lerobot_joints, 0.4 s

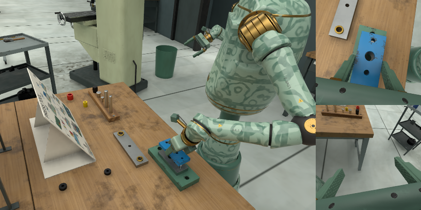R joints -32 23 55 114 -118 89 -111, 272 -483 238, 74 35 -57, 62 -70 37, 110. L joints -45 41 15 122 76 -62 155, 231 347 94, 36 -35 -87, -69 -72 0, 56. Torso joints 509. Base. Camera 200 1022 699, 14 -84 -52, -97 -21 8
{"right_j1.pos": -32.2, "right_j2.pos": 23.3, "right_j3.pos": 54.8, "right_j4.pos": 114.2, "right_j5.pos": -117.6, "right_j6.pos": 88.8, "right_j7.pos": -111.3, "right_grip.pos": 100, "left_j1.pos": -44.9, "left_j2.pos": 40.9, "left_j3.pos": 14.7, "left_j4.pos": 121.7, "left_j5.pos": 76.3, "left_j6.pos": -61.9, "left_j7.pos": 154.8, "left_grip.pos": 51, "t1.pos": 509.5, "forward.pos": 0.0, "left.pos": 0.0, "turn_left.pos": 0.0}

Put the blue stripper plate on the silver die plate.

{"right_j1.pos": -32.2, "right_j2.pos": 23.3, "right_j3.pos": 54.8, "right_j4.pos": 114.1, "right_j5.pos": -117.6, "right_j6.pos": 88.8, "right_j7.pos": -111.3, "right_grip.pos": 100, "left_j1.pos": -44.5, "left_j2.pos": 40.3, "left_j3.pos": 13.9, "left_j4.pos": 120.6, "left_j5.pos": 75.9, "left_j6.pos": -61.1, "left_j7.pos": 153.6, "left_grip.pos": 43, "t1.pos": 509.6, "forward.pos": -0.1, "left.pos": 0.1, "turn_left.pos": 0.0}
